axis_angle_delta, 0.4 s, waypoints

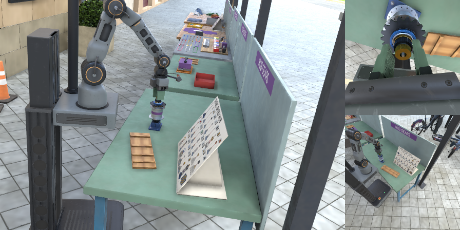R 384 57 1023, 0 -1 -100, 38 -93 1, 34. Base. Camera 226 -1645 1617, 13 92 -37, 99 -10 11

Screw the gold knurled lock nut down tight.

position: 0.0 -0.1 0.0; rotation: 0.00 0.00 1.00 41.0
base: 0.0 0.0 0.0
